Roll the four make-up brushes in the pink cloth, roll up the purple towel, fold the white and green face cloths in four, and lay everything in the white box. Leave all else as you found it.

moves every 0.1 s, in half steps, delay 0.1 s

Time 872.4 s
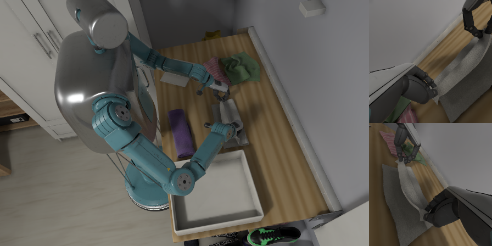C557 R535771403502600505574495567001t515541623i521558625m504556624e475712326 L525771457505600496400505500000t517457622i523442625m504446623e436728498

R483508495498500501500 L483508495501500502500
R479510495 L481512494
R479514495499500503500 L482514496
R483516495 L483514495
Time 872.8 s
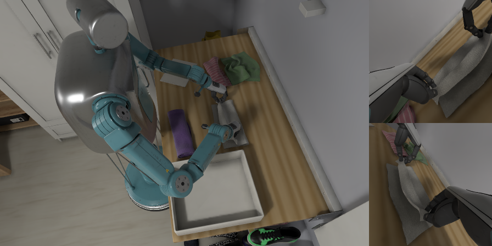C557 R531773402501600505574496567001t515541623i521558625m504556624e473713324 L521773456504600496400504500000t517457622i523442625m504446623e434729498

R486516497 L486516497499500503500
R488516496 L489516498
R493516498 L493516498
R497518499 L497518499
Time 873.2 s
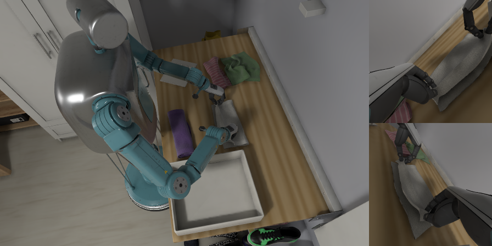C557 R529776401500600505574497567001t515541623i521558625m504556624e471714324 L519776456503600495400503500000t517457622i523442625m504446623e432730497

R499520498 L500520500
R499520498 L500520500
R500518500 L498518501
R500514500 L498514501
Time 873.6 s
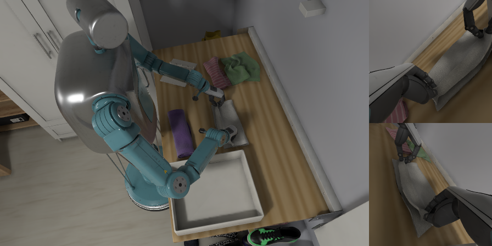C557 R529780401500600505574497567001t515541623i521558625m504556624e471715325 L520780456503600495400503500000t517457622i523442625m504446623e431730497

L498510501
hold
L498508501
hold
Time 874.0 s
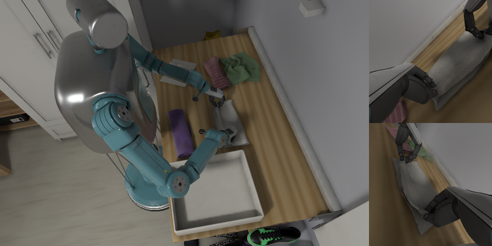C557 R529781401500600505574497567001t515541623i521558625m504556624e471715325 L520780456504600495400504500000t517457622i523442625m504446623e431730496

hold
hold
L500500500500500500500
hold
hold
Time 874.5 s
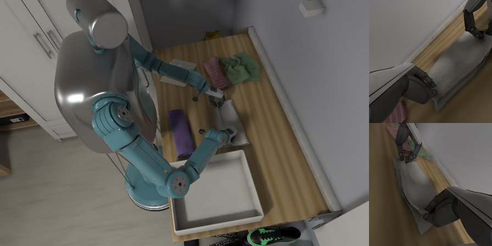C557 R529781401500600505574497567001t515541623i521558625m504556624e471715325 L520780456504600495400504500000t517457622i523442625m504446623e431730496

hold
R500502500 L500500500
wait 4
Rt502516494i499488495m500495498 Lt500486494i498513495m500503499
Rt501512495i500490496m500496498 Lt500488495i498511496m500502500
Rt501511496i500491497m500497499 L500504500t500490496i498510497
Rt501504498i500495498m500499499 L498508501t499497499i499506498m500499501
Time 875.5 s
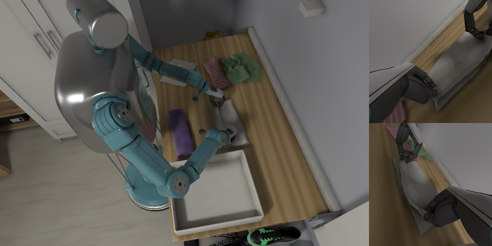C557 R529781401500600505574497567001t516541623i521558625m504556624e471715325 L520780455504600495400504500000t517458623i522442625m504446623e431730496

Rt500497501i500499500m500502501 L496510501t498505501i499501500m500495502
Rt500494501i500501500m500503501 Lt498508501i499499500m500494502
Rt500494501 Lt498508501i499498500
Rt500495500i500502500 Lt499506501m501497501
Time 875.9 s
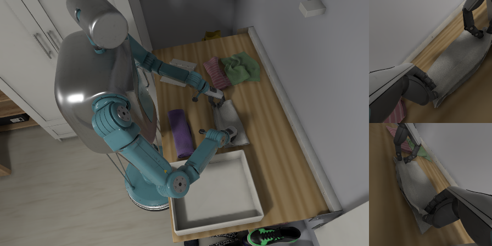C557 R529781401500600505574497567009t515535624i521559625m504559625e471715325 L519781456504600495400503500009t515465624i521441625m504441625e431730496

R500498500t500495500i500504500m500504500 Lt500505501i500496501m501495501
Rt500497500 Li500497500m500494500
L501498502t500502500
Lm500496500
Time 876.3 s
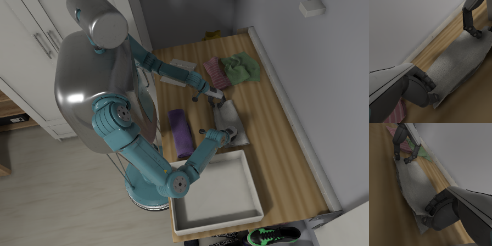C557 R529781401500600504574497567016t515531624i521562625m504562625e471715325 L519781456504600495400503500016t515469625i521438625m504436625e431730496

Rt500496500i500504500m500504500 Lt500503500i500496500m500495500
R500498500 L502498499t500503500m500498500
R500492500t500495500i500505500m500505500 L501494497t500505500i500494500m500497500
R500484500t500495500i500504500m500505500 L499486498t500505500i500495500m500498500
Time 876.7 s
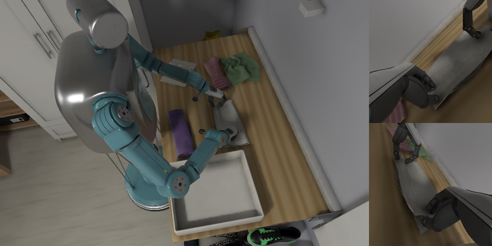C557 R529780401500600504574497567024t515528624i521566625m504566625e471715325 L519780456503600495400503500023t515472624i521434625m504433625e431730497

R500478500t500496500i500504500 L500478500t500505500i500495500m500497500
R500474500t500495500i500505500m500504500 L501472502t500505500i500496500m500496500
R501468502t500496500m500504500 L500468500t500504500i500496500m500496500
R500464500t500496500i500504500m500504500 L500464500t500504500m500496500
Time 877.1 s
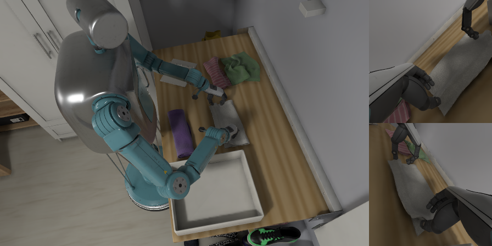C557 R529775401500600505574497567034t515522624i521572625m504571625e471713323 L519775456504600495400504500034t515478624i521428625m504428625e431730497

R500466500t500497500 L500466500t500503500i500497500
R500472500 L500472500
R500480500 L500480500
hold
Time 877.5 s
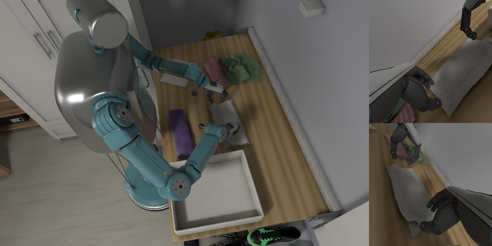C557 R529769401500600504574497567039t515520624i521574625m504574625e472712322 L519769456504600495400504500039t515480624i521425625m504426625e432729498

hold
hold
R502508499500494500500t500499500i500501500m501501500
R501514497503486501500t500498500i500502500m501503500
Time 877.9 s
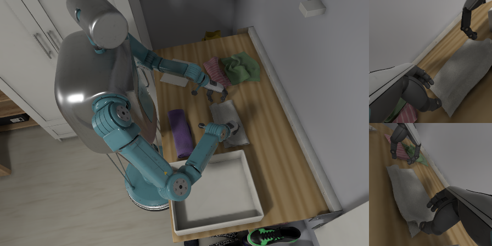C557 R529769401500600505573497568040t515520624i521574625m504574625e473711322 L519769456504600495400504500040t515480624i521425625m504426625e432729498

R502522493504478501500
R502528493506476498500t500498500i500502500m500502500
R504530494504482499500
R503532497502488499500
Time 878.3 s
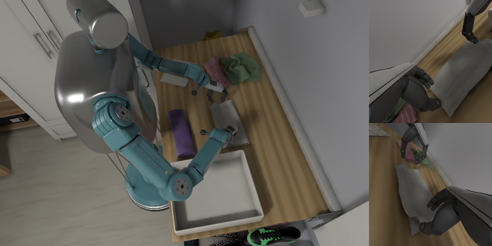C557 R530774400500600508562494578044t515518624i522576625m504577625e474710321 L519769456504600495400504500040t515480624i521425625m504426625e432729498

R502532499
R501530502
R501524502
R501518502
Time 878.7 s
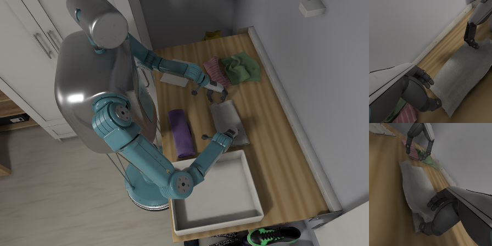C557 R530780400500600508560494579045t515517624i522577625m504577625e474711323 L519769456504600495400504500040t515480624i521425625m504426625e432729498

R501510502
hold
hold
R500500500
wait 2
Rt501501500i500499500m500499500
hold
R501500502
Rt500505500i499497500m500498500
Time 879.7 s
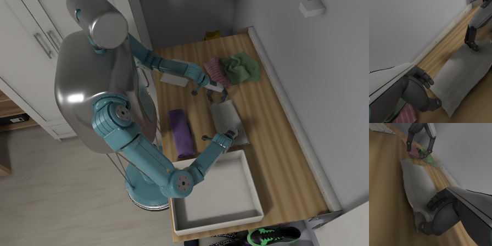C557 R530782400500600508560494579043t515518624i522576625m504576625e474711324 L519769456504600495400504500040t515480624i521425625m504426625e432729498

Rt500502500i500498500m500498500
Rt500503500i500498500
Rt500507499i500495499m500497499
Rt500501500i500499500m500499500
Rt500504499i500496499m500498499
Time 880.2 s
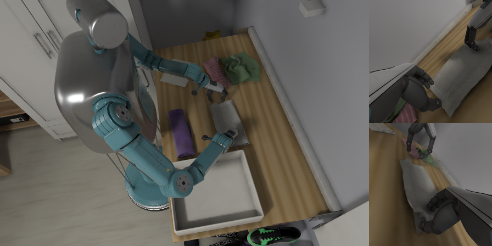C557 R530782401500600508560494579033t515524624i521571625m504573625e474712324 L519769456504600495400504500040t515480624i521425625m504426625e432729498

R501500502t500498500i500501500m500501500
Rt500503500i500498500m500499500
Rt500508499i500496500m500498500
Rt501511498i500493499m500496499
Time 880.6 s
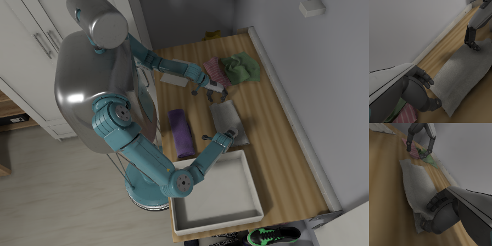C557 R530782401500600508560494579030t515526624i521569625m504572625e474712324 L519769456504600495400504500040t515480624i521425625m504426625e432729498

Rt500498500i500501500m500501500
Rt500499500i500500501m500499500
Rt499491502i500504501m500500501
Rt499496501
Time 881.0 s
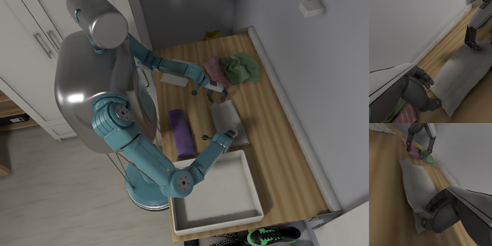C557 R530782401500600508560494579028t515526624i521569625m504571625e474712324 L519769456504600495400504500040t515480624i521425625m504426625e432729498

R502500499t500502500i500498499
Rt501510498i500493499m500498499
Rt501513497i500491498m500497499
Rm500497499
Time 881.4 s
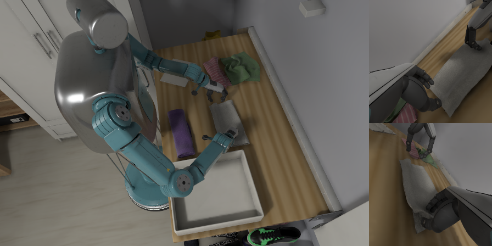C557 R531782401500600508560494579018t516533623i521563624m504569624e475712324 L519769456504600495400504500040t515480624i521425625m504426625e432729498

R501500502t500507498i499496499m500497499
Ri499497500m500497500
hold
Rt500502500m500498500
R501500502t500503500i500497500m500498500
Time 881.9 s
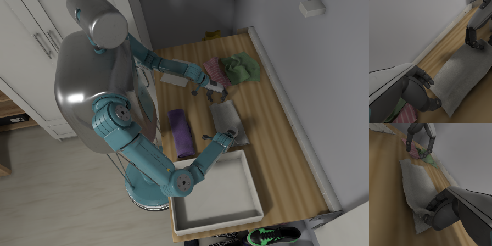C557 R531782401500600508560494579008t516539621i520559624m504565624e475712324 L519769456504600495400504500040t515480624i521425625m504426625e432729498

Rm500497500
Rt500504500i500496499
Rt500505499i500496499m500497500
Ri500495499
Rm500497500
Rt500503500i500496499m500498500
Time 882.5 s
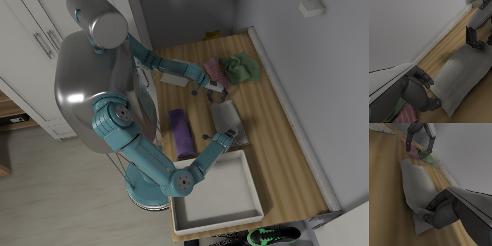C557 R531782401500600508560494579005t516540623i521558625m505561625e475712325 L519769456504600495400504500040t515480624i521425625m504426625e432729498

hold
Rt500506498i500494498m500498499
Rt500507498i500493498m500497499
hold
Rt500507498
Rm500497499
Rt500508497i500492497
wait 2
R500494500499500503500
R502488499496498506500
R503480501492498507500
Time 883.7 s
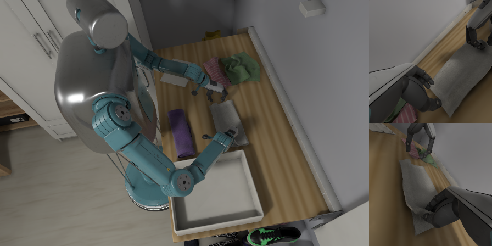C557 R531780401498600507560496580003t517541623i521558625m504560624e476711325 L519769456504600495400504500040t515480624i521425625m504426625e432729498

R501478502490498508500
R501480502488500508500
R500486500487500511500
R499492498487498511500
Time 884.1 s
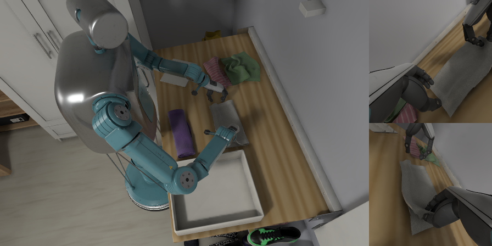C557 R531776401491600497559508580003t517541623i521558625m504559624e479709326 L519769456504600495400504500040t515480624i521425625m504426625e432729498

R498498494487498511500i499493498
R494502489487498511500
R489502487484500510500
R489502487486500509500
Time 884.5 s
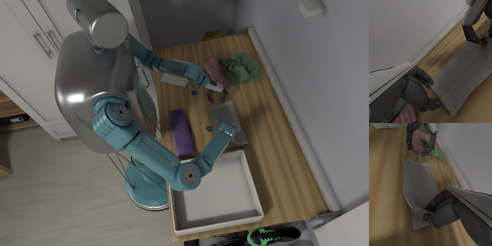C557 R529777398483598487558520579003t516540623i521557625m504559624e482707329 L519769456504600495400504500040t515480624i521425625m504426625e432729498

R492502490492500507500
R495502493495500504500
R499500496
hold
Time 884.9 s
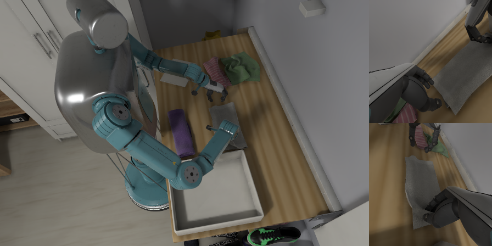C557 R528777397481597484557524578003t516540623i521557625m504559624e483707329 L519769456504600495400504500040t515480624i521425625m504426625e432729498

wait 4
Rt500505499i500495499
Rt499497501i500501500m500501501
R500498500t499491501i500505500m500504501
Rt499493501i500504500m500502501
R500496500t499488500i500509500m500507500
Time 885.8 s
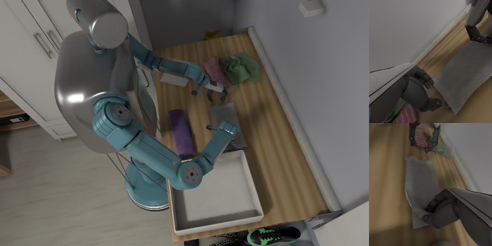C557 R528776397481597484557524578014t515533624i521562625m504562625e483707329 L519769456504600495400504500040t515480624i521425625m504426625e432729498

R500496500501498497500t500496500i500503500m500502500
R501492502503498497500t500493500i500507500m500507500
R499488503507496495500t500498500i500502500m500502500
R499482503511494494500t500493500i500507500m500507500
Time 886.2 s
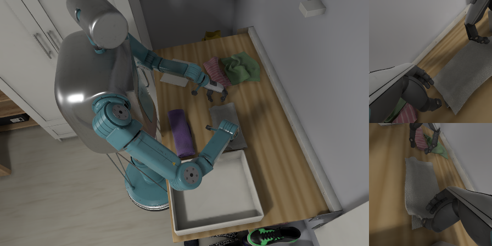C557 R528774397484598487556520580027t515526624i521568625m504568625e482706328 L519769456504600495400504500040t515480624i521425625m504426625e432729498

R501478504514492491500t500498500i500502500m500502500
R501476508514490491500t500493500i500506500m500507500
R500476513514488491500t500497500i500502500m500502500
R503476520514486491500t500492500i500507500m500507500
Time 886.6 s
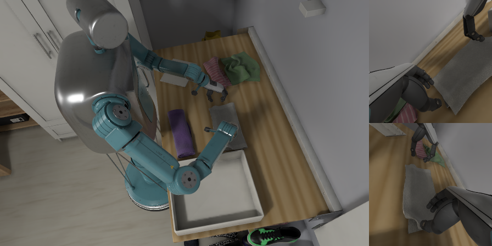C557 R528770399490599494552510585037t515521624i521573625m504573625e480705324 L519769456504600495400504500040t515480624i521425625m504426625e432729498

R505476526514484493500t500498500i500502500m500502500
R504478524511484494500t500494500i500506500m500506500
R503484520509488495500
R502492512i500503500m500503500
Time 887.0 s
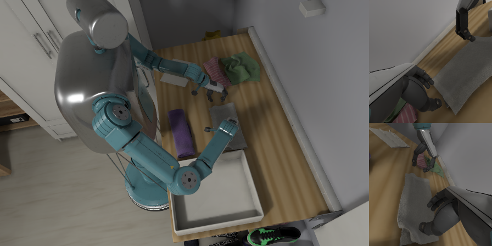C557 R529766404495600502543500591048t515516624i521578625m504579625e481705324 L519769456504600495400504500040t515480624i521425625m504426625e432729498

R501496504502498499500
hold
R500500500
hold
R499502504500496500500t500499500i500501500m500501500 L497498503500502500500
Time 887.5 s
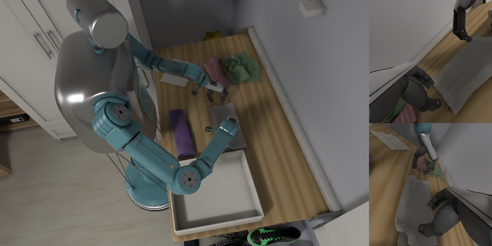C557 R530765405496600503542499591050t515514624i521579625m504579625e481705324 L519769456504600495400504500040t515480624i521425625m504426625e432729498

R501502510500490500500 L491492512500506500500
R503504520502484499500t500497500i500503500m500503500 L483486525500512500500
R504506528501476497500i500503500 L477480536499516498500
R503510533501472497500t501496500i500504500m500504500 L474478539499518498500
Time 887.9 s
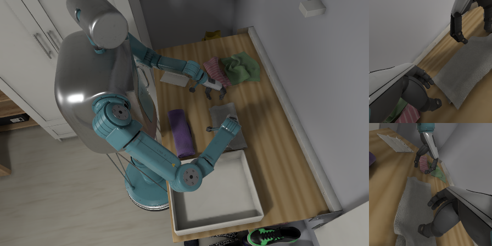C557 R530766408496600503531498595055t515512624i521581625m504582625e483705328 L516766460504600495400504507040t515480624i521425625m504426625e430728505

R504514535499470498500 L474480539499518498500
R505518537500468500500 L478482540499516496500
R503518539500468500500t500499500 L481484541499516496500
R503522544500468500500 L484484540499516496500
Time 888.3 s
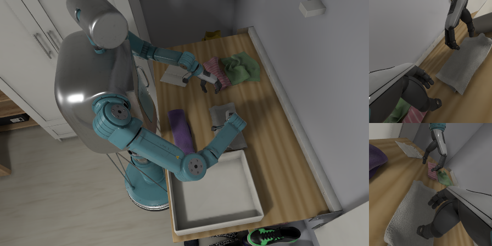C557 R531770417496600502506498600060t515509624i521584625m504584625e487706339 L511762469506600494402507521040t515480624i521425625m504426625e424724516

R502526546500466500500 L484484540499516496500
R502532542500470500500 L487488534499514496500
R501536527499480498500 L491494529499514496500
R500538513 L494496519499512498500
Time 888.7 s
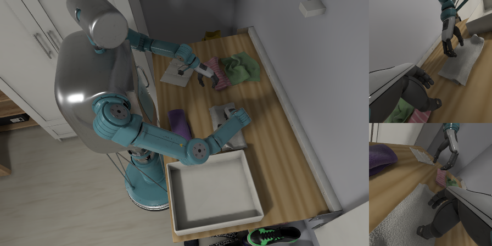C557 R531776424496600501489498599060t515509624i521584625m504584625e490707354 L509760475508599492405510530040t515480624i521425625m504426625e420718525

R499534503 L498498511500508500500
R500524500500500500500 L500500506
R500512500
hold
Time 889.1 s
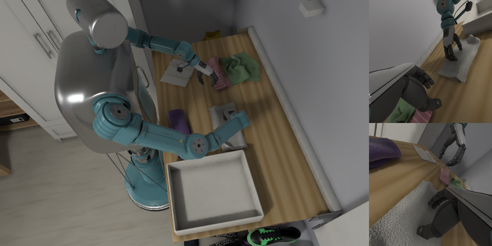C557 R531781425496600501488498599060t515509624i521584625m504584625e489709357 L508759477508599492406510533040t515480624i521425625m504426625e420716527

hold
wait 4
R500502500
R500504500
R500506500
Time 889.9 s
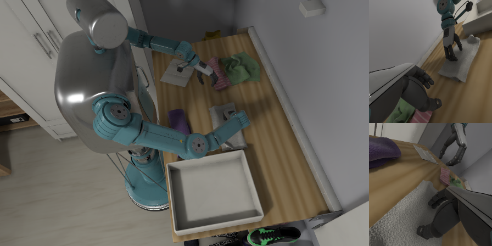C557 R531781425496600501488499599060t515509624i521584625m504584625e489709357 L509759477508599492406510533040t515480624i521425625m504426625e420716527

R500508500
R500508500
R500508500
hold
